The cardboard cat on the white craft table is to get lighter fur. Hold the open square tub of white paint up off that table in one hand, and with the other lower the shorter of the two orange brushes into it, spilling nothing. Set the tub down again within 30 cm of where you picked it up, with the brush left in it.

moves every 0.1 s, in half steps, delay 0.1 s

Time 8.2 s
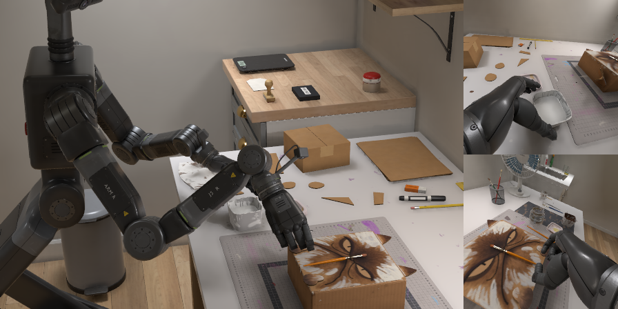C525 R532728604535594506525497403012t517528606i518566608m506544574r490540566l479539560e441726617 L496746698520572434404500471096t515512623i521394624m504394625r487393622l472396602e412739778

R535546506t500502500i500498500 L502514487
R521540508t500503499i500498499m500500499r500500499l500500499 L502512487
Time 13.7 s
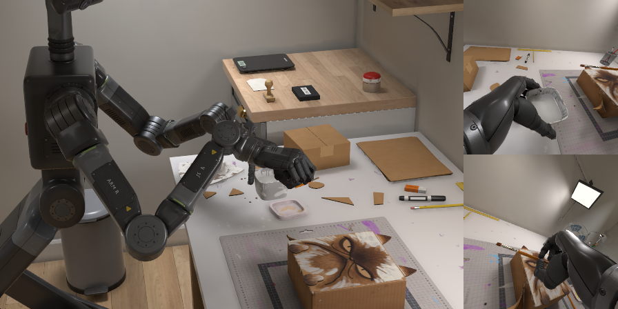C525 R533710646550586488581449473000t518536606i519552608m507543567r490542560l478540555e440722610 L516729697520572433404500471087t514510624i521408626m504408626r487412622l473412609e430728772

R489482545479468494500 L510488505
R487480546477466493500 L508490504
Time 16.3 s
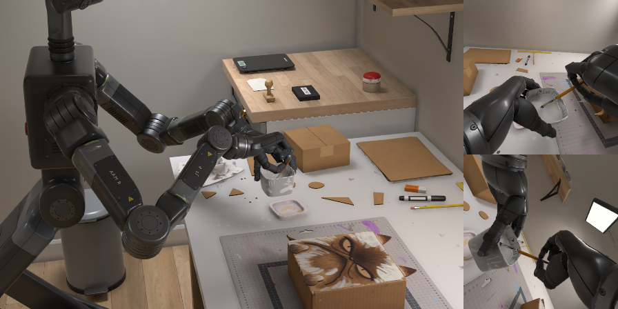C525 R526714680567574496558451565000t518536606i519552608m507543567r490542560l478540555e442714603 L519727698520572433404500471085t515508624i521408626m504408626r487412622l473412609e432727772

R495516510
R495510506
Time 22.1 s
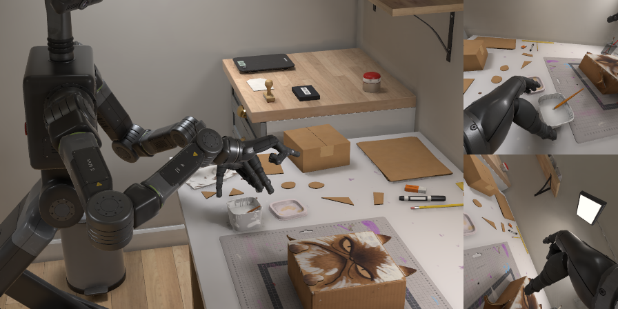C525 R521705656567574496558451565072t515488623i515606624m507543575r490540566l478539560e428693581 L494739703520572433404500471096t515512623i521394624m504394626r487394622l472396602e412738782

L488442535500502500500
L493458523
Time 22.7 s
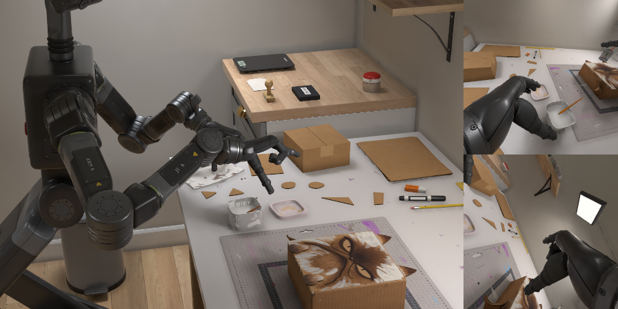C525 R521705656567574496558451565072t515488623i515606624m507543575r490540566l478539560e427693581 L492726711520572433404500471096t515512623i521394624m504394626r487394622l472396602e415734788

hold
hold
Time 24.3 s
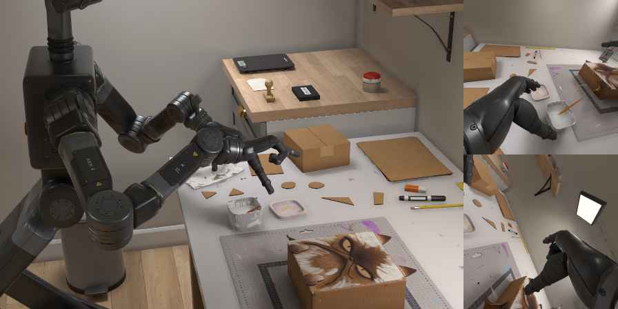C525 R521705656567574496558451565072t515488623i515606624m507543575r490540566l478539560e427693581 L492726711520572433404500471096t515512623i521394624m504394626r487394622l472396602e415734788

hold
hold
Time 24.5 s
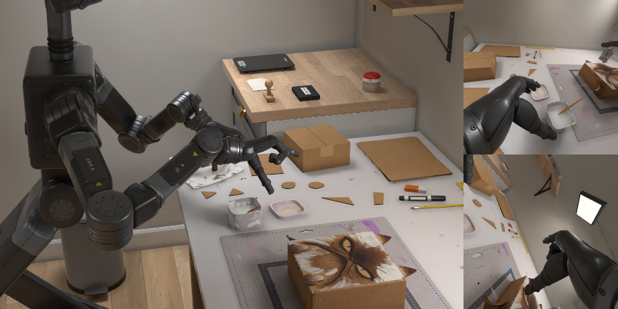C525 R521705656567574496558451565072t515488623i515606624m507543575r490540566l478539560e427693581 L492726711520572433404500471096t515512623i521394624m504394626r487394622l472396602e415734788

hold
hold
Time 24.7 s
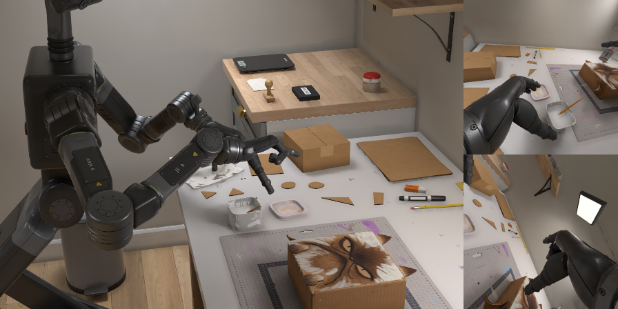C525 R521705656567574496558451565072t515488623i515606624m507543575r490540566l478539560e427693581 L492726711520572433404500471096t515512623i521394624m504394626r487394622l472396602e415734788

hold
hold
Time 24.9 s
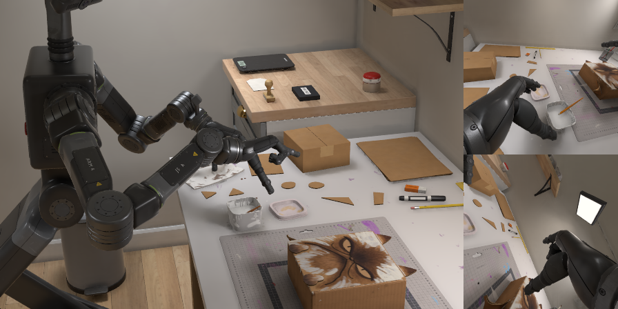C525 R521705656567574496558451565072t515488623i515606624m507543575r490540566l478539560e427693581 L492726711520572433404500471096t515512623i521394624m504394626r487394622l472396602e415734788

hold
hold
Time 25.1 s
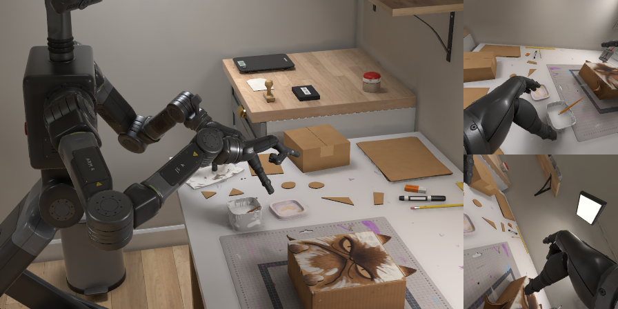C525 R521705656567574496558451565072t515488623i515606624m507543575r490540566l478539560e427693581 L492726711520572433404500471096t515512623i521394624m504394626r487394622l472396602e415734788

hold
hold
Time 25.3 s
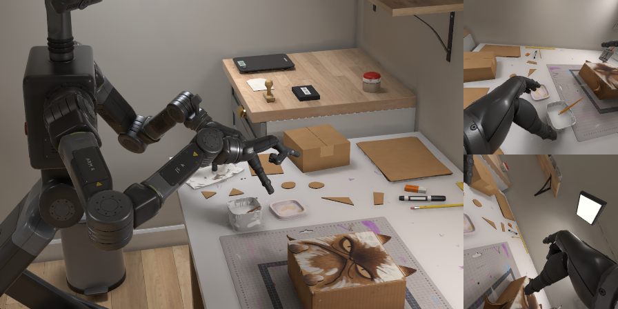C525 R521705656567574496558451565072t515488623i515606624m507543575r490540566l478539560e427693581 L492726711520572433404500471096t515512623i521394624m504394626r487394622l472396602e415734788

hold
hold
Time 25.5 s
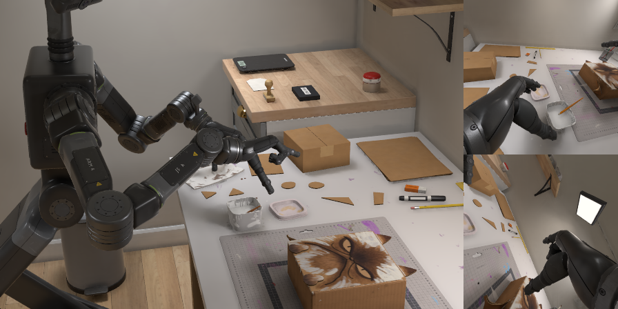C525 R521705656567574496558451565072t515488623i515606624m507543575r490540566l478539560e427693581 L492726711520572433404500471096t515512623i521394624m504394626r487394622l472396602e415734788

hold
hold
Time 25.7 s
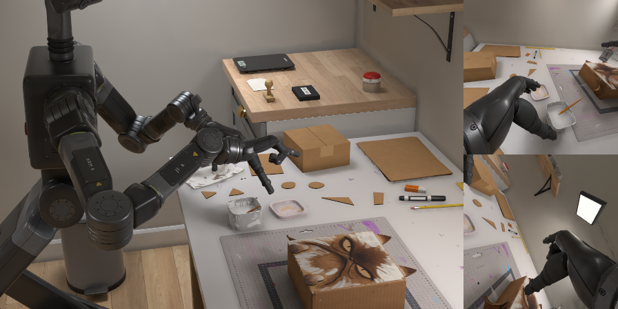C525 R521705656567574496558451565072t515488623i515606624m507543575r490540566l478539560e427693581 L492726711520572433404500471096t515512623i521394624m504394626r487394622l472396602e415734788

hold
hold
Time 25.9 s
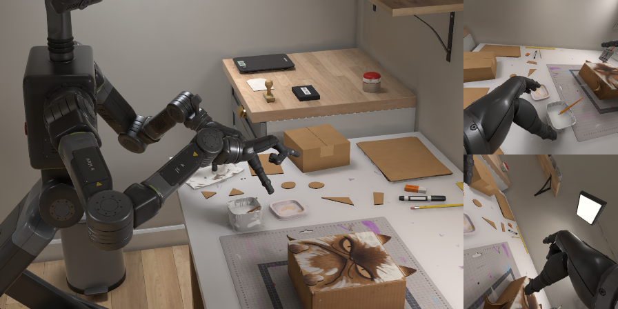C525 R521705656567574496558451565072t515488623i515606624m507543575r490540566l478539560e427693581 L492726711520572433404500471096t515512623i521394624m504394626r487394622l472396602e415734788

done
